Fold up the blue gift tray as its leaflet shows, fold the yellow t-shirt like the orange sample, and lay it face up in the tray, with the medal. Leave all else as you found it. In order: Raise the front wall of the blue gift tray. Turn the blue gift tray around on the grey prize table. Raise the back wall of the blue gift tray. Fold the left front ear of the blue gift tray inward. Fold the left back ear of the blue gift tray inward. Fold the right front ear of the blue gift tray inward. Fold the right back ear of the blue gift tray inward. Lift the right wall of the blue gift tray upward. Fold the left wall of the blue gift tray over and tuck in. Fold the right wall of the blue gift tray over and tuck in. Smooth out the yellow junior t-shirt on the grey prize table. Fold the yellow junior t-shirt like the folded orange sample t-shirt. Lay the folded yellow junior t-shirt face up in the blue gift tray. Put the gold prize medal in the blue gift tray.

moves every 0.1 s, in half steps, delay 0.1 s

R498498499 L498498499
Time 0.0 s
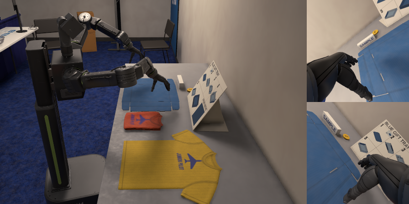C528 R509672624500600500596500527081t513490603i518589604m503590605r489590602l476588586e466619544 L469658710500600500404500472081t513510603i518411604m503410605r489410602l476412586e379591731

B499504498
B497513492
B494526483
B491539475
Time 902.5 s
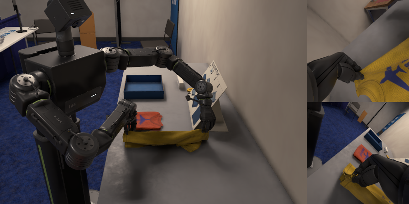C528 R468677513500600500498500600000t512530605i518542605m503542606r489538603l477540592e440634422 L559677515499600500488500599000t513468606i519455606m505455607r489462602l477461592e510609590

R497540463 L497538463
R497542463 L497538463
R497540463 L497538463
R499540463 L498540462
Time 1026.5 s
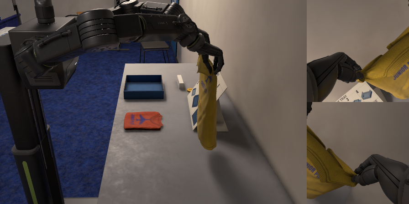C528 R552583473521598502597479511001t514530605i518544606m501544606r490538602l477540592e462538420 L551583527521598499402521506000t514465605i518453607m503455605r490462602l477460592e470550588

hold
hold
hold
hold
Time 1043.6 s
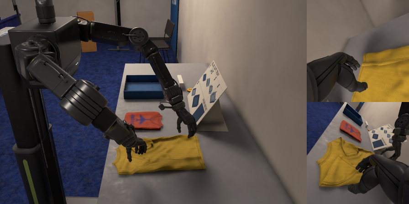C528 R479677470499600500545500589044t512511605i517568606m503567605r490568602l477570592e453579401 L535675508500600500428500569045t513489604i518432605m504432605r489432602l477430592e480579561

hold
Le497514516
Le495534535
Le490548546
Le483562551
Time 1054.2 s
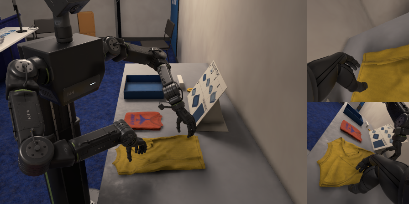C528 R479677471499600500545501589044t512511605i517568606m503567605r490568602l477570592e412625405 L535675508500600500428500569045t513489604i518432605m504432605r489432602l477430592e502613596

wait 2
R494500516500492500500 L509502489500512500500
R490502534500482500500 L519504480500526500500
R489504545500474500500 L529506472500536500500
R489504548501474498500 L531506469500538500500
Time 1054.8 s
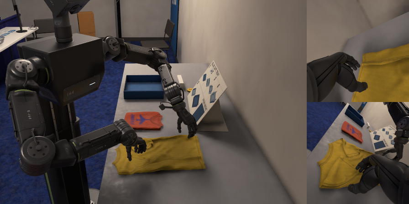C528 R478678473499600499541501591044t512511605i517568606m503567605r490568602l477570592e413626405 L536676507500600500432499573045t513489604i518432605m504432605r489432602l477430592e502614595

R488504549501474498500 L531508469498536499500
R486504548500474500500 L531506469498536499500
R486504548500472500500 L530506470498536499500
R487504547500472500500 L528506469498538499500
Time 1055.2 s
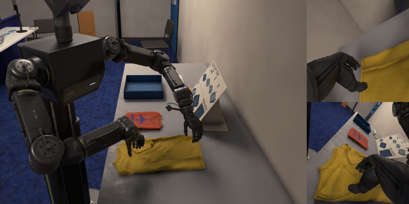C528 R476679483500600499524501597044t512511605i517568606m503567605r490568602l477570592e420627410 L543678501499600500452499588045t513489604i518432605m504432605r489432602l477430592e506615589

R487504547501474498500 L530506470498538499500
R486504548501474498500 L531506469498538499500
R486502548501474498500 L531506469500538497500
R487502547500474500500 L527506471500536497500
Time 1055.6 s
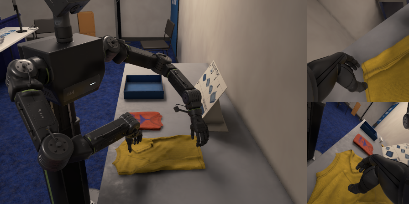C528 R474679490500600500510500600044t512511605i517568606m503567605r490568602l477570592e423629414 L548679497499600500471500596045t513489604i518432605m504432605r489432602l477430592e508617583

R490502531500482500500 L518504478500524500500
L507500488500512500500
R496500505
hold
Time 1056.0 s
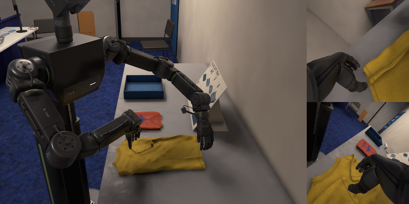C528 R473680496500600500498500600044t512511605i517568606m503567605r490568602l477570592e427629418 L552680493499600500487500599045t513489604i518432605m504432605r489432602l477430592e510619576

hold
hold
hold
R497498497 L498498499
R495498496 L498498496
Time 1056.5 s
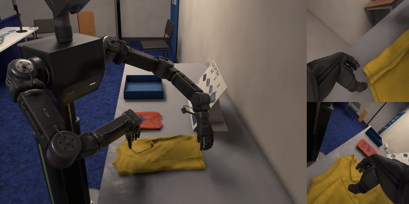C528 R473680496500600500498500600044t512511605i517568606m503567605r490568602l477570592e427629418 L552680492500600500487500599045t513489604i518432605m504432605r489432602l477430592e510619576

hold
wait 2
R497500500
hold
R495502512 L496500517
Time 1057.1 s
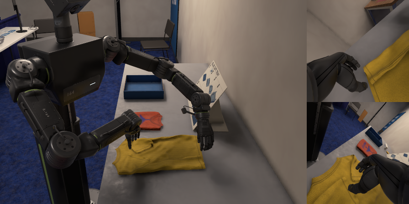C528 R473680496500600500498500600044t512511605i517568606m503567605r490568602l477570592e427629417 L552680492500600500487500599045t513489604i518432605m504432605r489432602l477430592e511619575

R492504532 L494504547
R488508552 L494506576
R486510561 L494508591
R486510564 L493510596
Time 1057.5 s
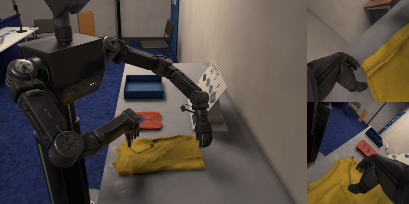C528 R472681502500600500498500600044t512511605i517568606m503567605r490568602l477570592e429631420 L552681501500600500487500599045t513489604i518432605m504432605r489432602l477430592e509618581

R486510564 L493510593
R487510562 L494510591
R487510562 L494510591
R484510563 L494510594
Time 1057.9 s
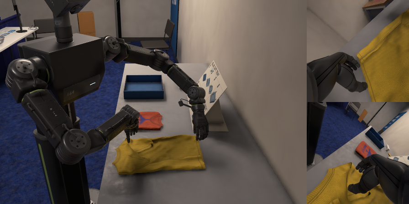C528 R470683513500600500498500600044t512511605i517568606m503567605r490568602l477570592e432634427 L551683517500600500487500599045t513489604i518432605m504432605r489432602l477430592e505614592

R486510564 L493510596501500498500
R488508552 L496506577
R492504532 L496502546
hold
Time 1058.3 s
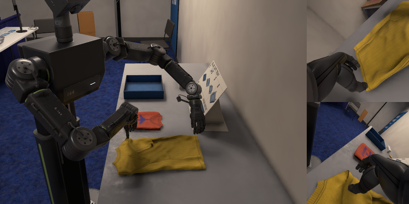C528 R468685524500600499498501600044t512511605i517568606m503567605r490568602l477570592e435637435 L550685533501600500487500599045t513489604i518432605m504432605r489432602l477430592e500608601

hold
hold
hold
R502514504e505500507 L496516505
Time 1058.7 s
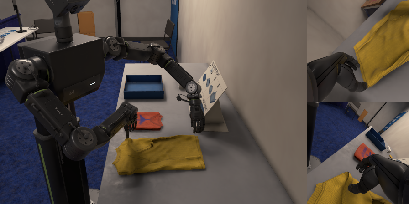C528 R468685524500600500498500600044t512511605i517568606m503567605r490568602l477570592e435637436 L550685533501600500487500599045t513489604i518432605m504432605r489432602l477430592e500608601

R505530509 L496532507500502500500e503514490
R510542513502500501500 L498544509
R510546513 L498546509
R510546513e492526532 L497546510
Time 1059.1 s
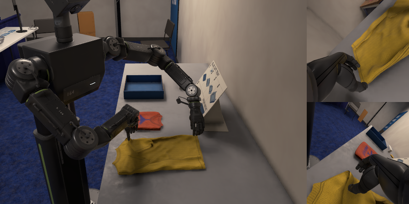C528 R469691526499600500498500600044t512511605i517568606m503567605r490568602l477570592e435638439 L550691534500600500488500599045t513489604i518432605m504432605r489432602l477430592e500611599

R508544512e485532534 L495544509500500500500
R505530509e485526527 L495528506
L497514503
hold
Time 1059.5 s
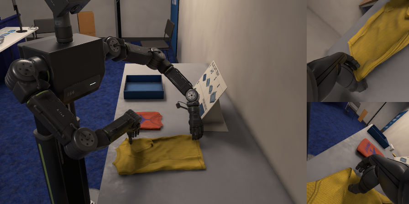C528 R471697528499600500498500600044t512511605i517568606m503567605r490568602l477570592e433642443 L550697536500600500488500599045t513489604i518432605m504432605r489432602l477430592e500614598

hold
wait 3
R497500500t500501500
R497502500 L496500499
R497504500t500501499 L496502499
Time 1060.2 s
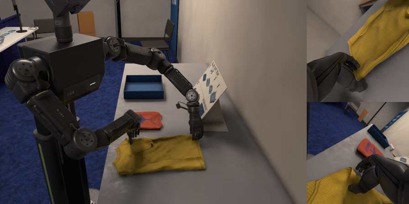C528 R471698528499600500498500600044t513511605i517568606m503567605r490568602l477570592e433643444 L550698536500600500488500599045t513489604i518432605m504432605r489432602l477430592e500615598

R498506499 L496504499
R498506499 L498504499
R497506500 L498506499
R497506500
